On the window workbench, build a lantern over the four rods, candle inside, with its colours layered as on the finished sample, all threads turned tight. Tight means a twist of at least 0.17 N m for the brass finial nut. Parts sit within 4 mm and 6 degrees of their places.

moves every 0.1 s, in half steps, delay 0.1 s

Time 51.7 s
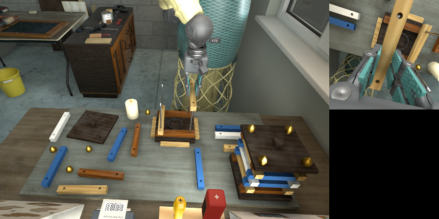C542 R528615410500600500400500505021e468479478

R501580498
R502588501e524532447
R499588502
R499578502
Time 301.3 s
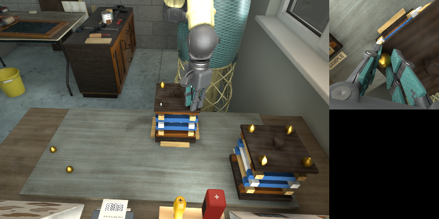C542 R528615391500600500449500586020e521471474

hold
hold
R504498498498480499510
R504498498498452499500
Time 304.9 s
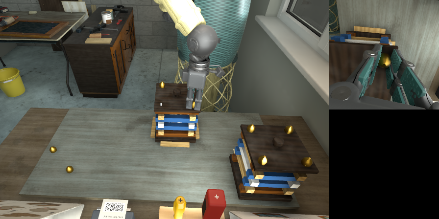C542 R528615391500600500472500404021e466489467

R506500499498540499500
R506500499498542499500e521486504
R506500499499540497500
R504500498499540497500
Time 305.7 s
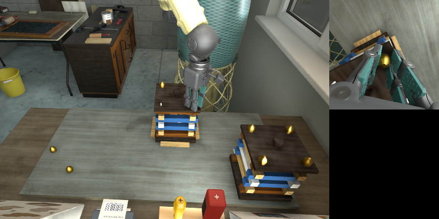C542 R528615391500600500426500433021e476483469

R504498498498540499500
R504498498498540499500
R504498498498540499500
R504498498498540499500
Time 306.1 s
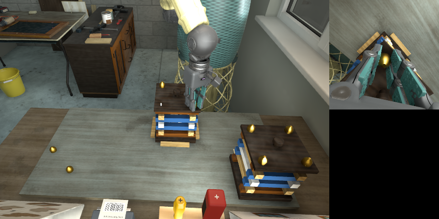C542 R528615391500600500412500452021e483479470

R504498498498540499500
R504498498498542499500e526490504
R504498498498542499500
R504498498498540499500
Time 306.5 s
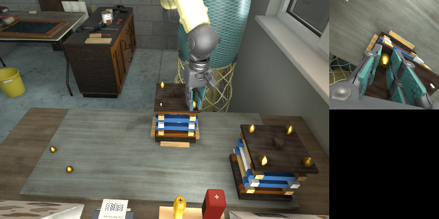C542 R528615391500600500402500482021e489477471

R504498498498540499500
R504498498498540499500
R504498498498540499500
R504498498498540499500
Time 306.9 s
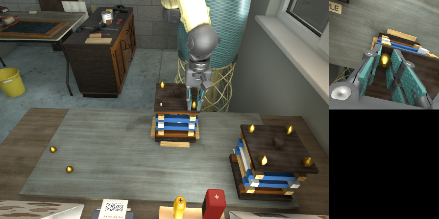C542 R528615391500600500400500506021e496475472

R504498498498540499500
R504498498498538499500
R504498498498526499500
hold
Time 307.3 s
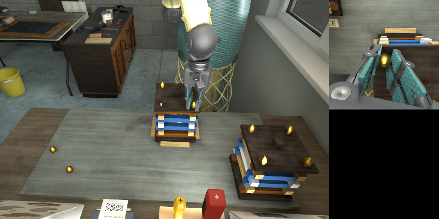C542 R528615391500600500405500532021e502473472

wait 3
R503498499
R500498500
R500498500500502500500
hold
hold
R501498498500504500500
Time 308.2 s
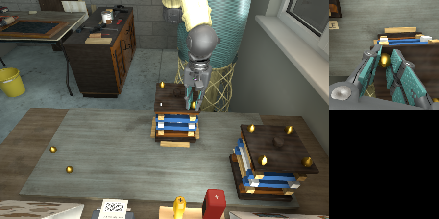C542 R528615391500600500407500536021e503473473

R500498500500514500500
R500498500500526500500
R500498500500532500500
R501498498500532500500
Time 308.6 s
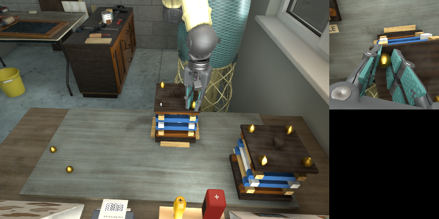C542 R528615391501600500410500544021e506473473

R503498499500532500500
R503498499500532500500
R502498501500532500500
R500498500500532500500
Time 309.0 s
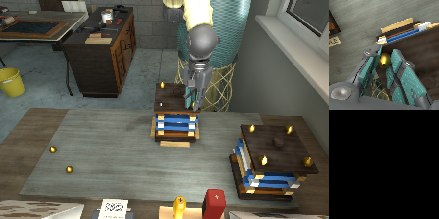C542 R528615391501600500423501564021e512472474

R500498500500532500500
R501498498502532501500
R503498499502532501500
R502498501500530500500
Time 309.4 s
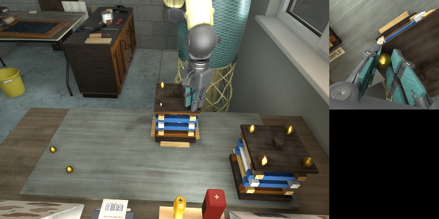C542 R528615391501600500440500580022e518471474

R502498501500522500500
R502498501500516500500
R502498501500512500500
R500498500500510500500
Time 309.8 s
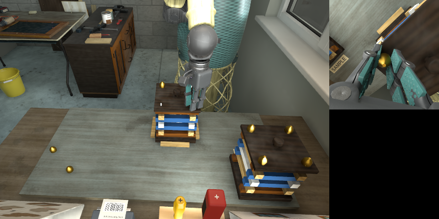C542 R528615391500600500455500589021e523471475

R500498500500516500500
R500498500500524500500
R500498500500530500500
R500498500501532498500
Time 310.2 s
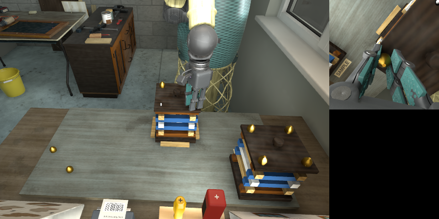C542 R528615391500600500465500594021e526471475

R502498501501530498500
R502498501500518500500
hold
hold
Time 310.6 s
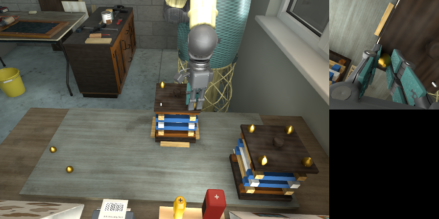C542 R528615391500600500484500599022e531471475

R500500500500500500512
hold
hold
hold
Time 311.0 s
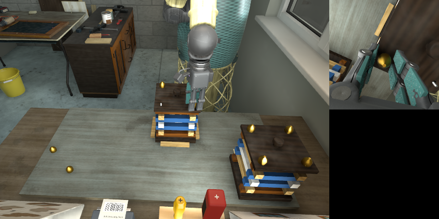C542 R528615391500600500484500599034e531472475

hold
hold
hold
R499502502
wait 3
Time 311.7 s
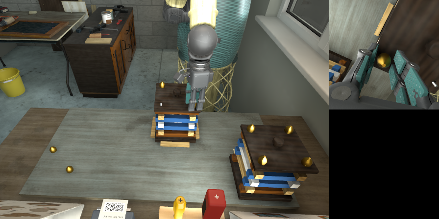C542 R528615391500600500484500599034e531472475

R500500500
hold
hold
R500500500500484500500
R500500500500454500500
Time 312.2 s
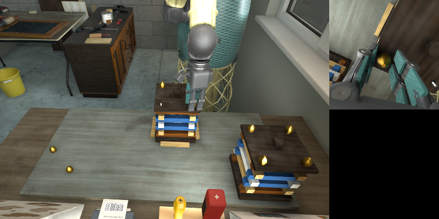C542 R528615391500600500484500599034e531472475

R500500500500432500500
R498500499500426500500
R500500500500426500500
R500500500500426500500
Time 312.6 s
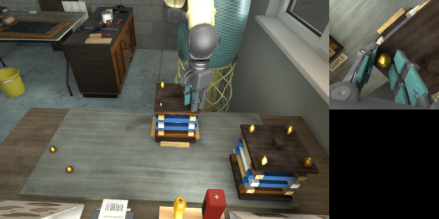C542 R528615391500600500444500583034e520471474

R500500500500426500500
R502502501500426500500
R502502501500426500500
R500500500500426500500
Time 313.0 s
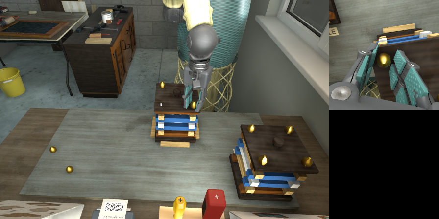C542 R528615391500600500408500540034e507472473

R498500499500426500500
R500502500498426499500
R500500500500504500500
R500500500
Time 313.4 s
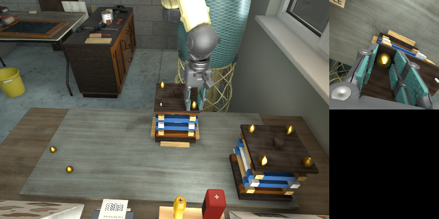C542 R528615391500600500401500485034e494475472

hold
hold
hold
R500500500500502500520
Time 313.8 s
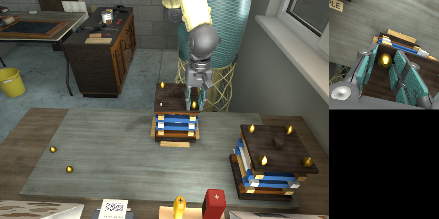C542 R528615391500600500400500500034e498474472

R503500499500506500500
R503500499500508500500
R500498500500508500500
R499498502500508500500
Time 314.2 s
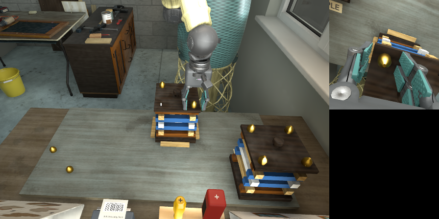C542 R528615391500600500400500504054e499474472

R500500500500508500500
R500500500500508500500
R500500500500510500500
R500500500500508500500
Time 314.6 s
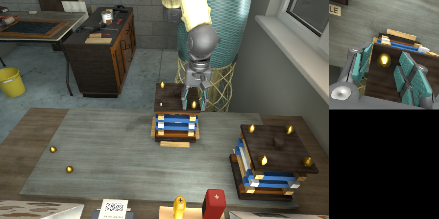C542 R528615391500600500401500510054e500474472

R502500501500504500500
hold
hold
hold
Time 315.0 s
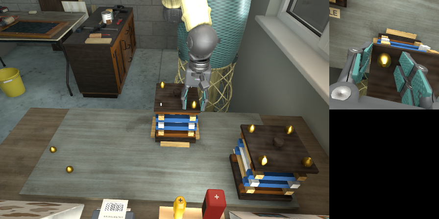C542 R528615391500600500401500514054e501473472

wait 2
R500500500500486500500
R500500500500454500500
R500500500500430500500
R500500500500422500500
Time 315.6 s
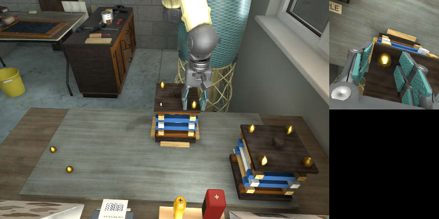C542 R528615391500600500400500499054e498474472

R502500501500422500500
R502500501500422500500
R500500500500422500500
R500500500500422500500
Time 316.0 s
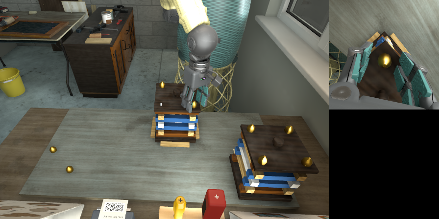C542 R528615391500600500418500443054e485479470

R500500500500420500500
R502500501498418499500
R502500501498418499500
R502500501500414500500
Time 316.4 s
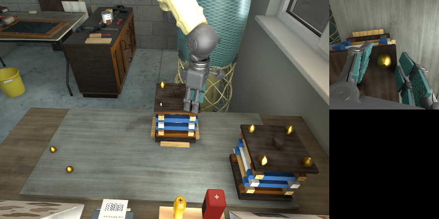C542 R528615391500600499465499406054e472485469

R502500501500422500500
R500500500500456500500
R500500500
R503500499
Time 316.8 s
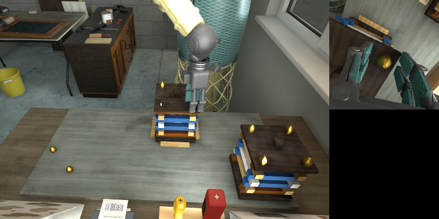C542 R528615391500600499515499401054e462491467

hold
R500500500500500500500
hold
hold
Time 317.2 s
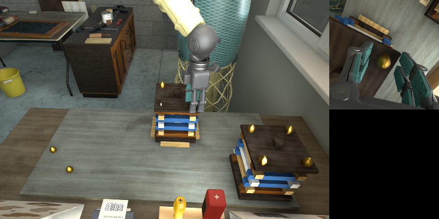C542 R528615391500600499516499401054e463491467

hold
R503500499500500500460
R502500501500500500460
R502500501500500500460
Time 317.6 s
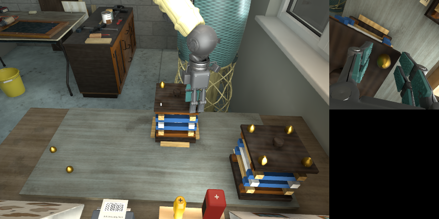C542 R528615391500600499516499401054e463491467

R501502498500500500460
R500502500
hold
R500500500
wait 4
R500500500500510500500
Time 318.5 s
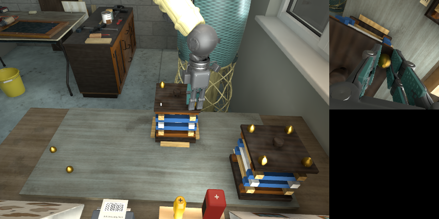C542 R528615391500600499516499401022e463491467

R500500500500540500500
R502500501500568500500
R503500502500574500500
R502498501500554500500
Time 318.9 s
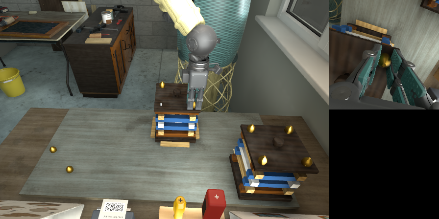C542 R528615391500600499489499401021e468487468

R502498501500536500500
R502498501500528500500
R500498500500528500500
R500498500502544501500
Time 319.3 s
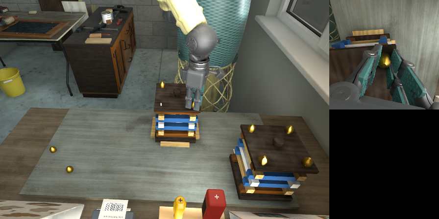C542 R528615391500600499459499409021e475483469

R500498500502564501500
R500498500500574500500
R502498501500564500500
R502498501500544500500
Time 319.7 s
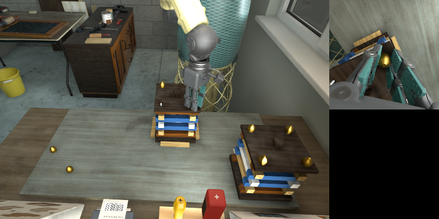C542 R528615391500600500425500434021e484479470

R502498501500530500500
R500498500500526500500
R502500501500498500500
hold
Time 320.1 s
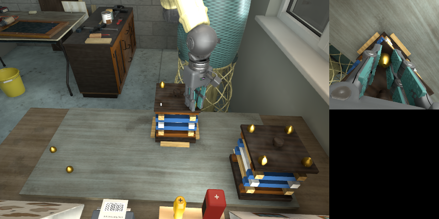C542 R528615391500600500411500455022e491476471

hold
hold
hold
R500500500500500500532
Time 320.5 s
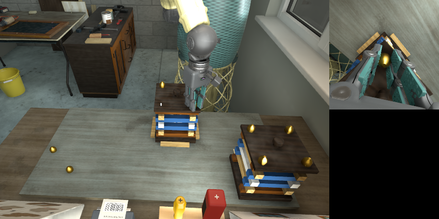C542 R528615391500600500413500451021e490476471

hold
hold
hold
hold
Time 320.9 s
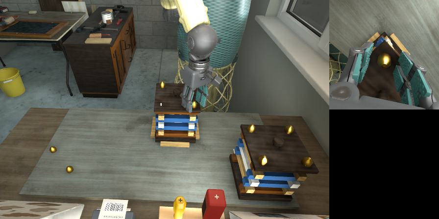C542 R528615391500600500413500451054e490477471

hold
R502498501500496500500
R502500501500472500500
R502500501500442500500
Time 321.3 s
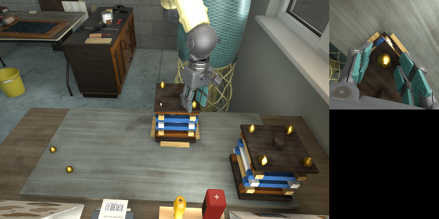C542 R528615391500600500415500447053e489477471

R500500500500426500500
R497500501500422500500
R500500500500420500500
R502500501500420500500
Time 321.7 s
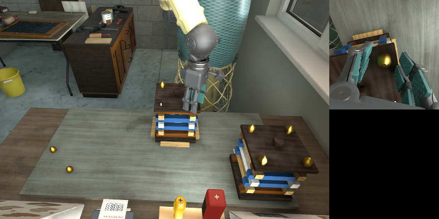C542 R528615391500600500455500411053e478481470

R502500501500422500500
R502500501498448499500
hold
R502498501500498500500
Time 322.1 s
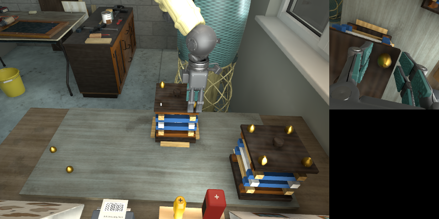C542 R528615391501600499499499400053e468487468

R502500501
hold
hold
hold
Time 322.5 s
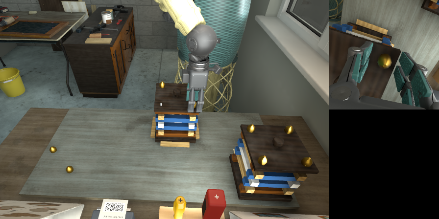C542 R528615391501600500499500400053e467488468

hold
R503500499500500500460
R501500498500500500460
R500500500500500500460
R500500500500500500460
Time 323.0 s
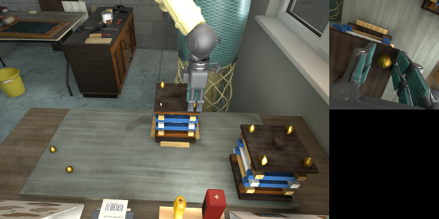C542 R528615391501600500499500400031e468488468

R501502503500500500479
hold
R502500501
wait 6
R500498500
hold
hold
R500498500500504500500
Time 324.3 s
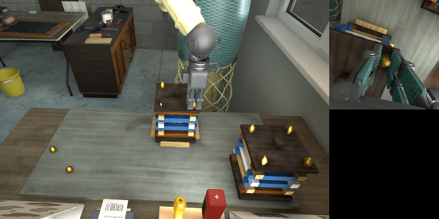C542 R528615391501600499499499400021e468488468

R500498500500512500500
R500498500500520500500
R502498501500522500500
R500500500500498500500
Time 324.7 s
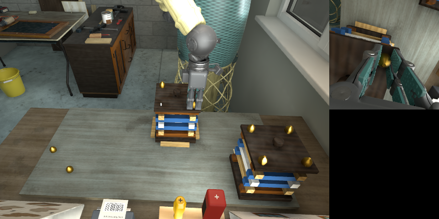C542 R528615391501600500490500401021e469487468

hold
R500500500500494500500
hold
hold
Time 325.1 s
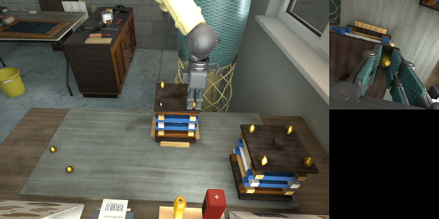C542 R528615391501600499493500400021e469486468

R500500500500500500533
hold
hold
hold
hold
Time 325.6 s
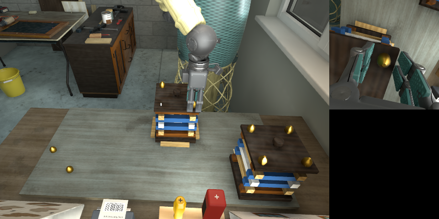C542 R528615391501600499493500400054e469487468

hold
R502498501500500500482
hold
hold
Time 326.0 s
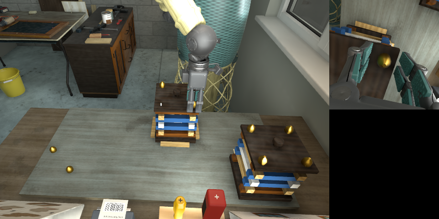C542 R528615391501600499493500400049e469487468

R500500500
R500488500
R500462500
R489438495500498500506
